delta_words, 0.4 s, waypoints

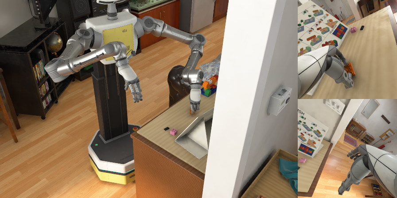R -92 830 1257, 0 100 0, 53 0 -85, 104, tips 9 -10 133, 25 112 135, 7 113 135, -11 113 131. L 264 1165 1544, 0 100 0, 6 0 100, 18, tips 16 -25 122, 18 -71 123, 7 -47 75, -11 -44 67. Base. Camera 1187, -1 57 82, 100 2 0

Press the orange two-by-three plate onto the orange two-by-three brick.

R right 0 L up 2 close 15t500497500i500503500m500500497r500499497 B500500500
